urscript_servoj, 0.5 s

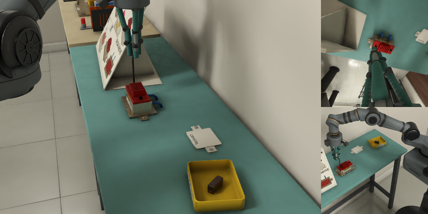R joints -22 -31 57 48 -25 87 -34, 503 459 150, 1 2 -100, 88 -48 0, 14. Torso joints 849. Base. Camera 297 -572 550, 23 84 -49, 96 -27 -2
servoj([-0.3791, -0.5492, 0.9958, 0.8431, -0.4396, 1.5271, -0.5921])
rq_move(228)
set_torso([0.849])
set_base([0.000, 0.000, 0.0000])

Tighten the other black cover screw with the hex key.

servoj([-0.3723, -0.5500, 0.9925, 0.8534, -0.4429, 1.5157, -0.2832])
rq_move(254)
set_base([0.000, 0.000, 0.0002])
